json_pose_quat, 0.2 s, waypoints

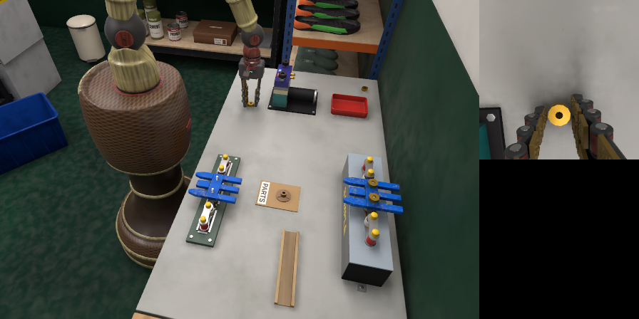R 432 137 825, 0 0 -100, -100 7 0, 29. Base. Camera 562 -970 1623, -11 69 -72, 99 16 0
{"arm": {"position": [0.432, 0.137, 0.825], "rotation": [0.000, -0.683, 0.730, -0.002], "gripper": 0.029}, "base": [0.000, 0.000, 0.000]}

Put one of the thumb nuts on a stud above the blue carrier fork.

{"arm": {"position": [0.433, 0.136, 0.826], "rotation": [0.001, -0.683, 0.730, -0.002], "gripper": 0.000}}
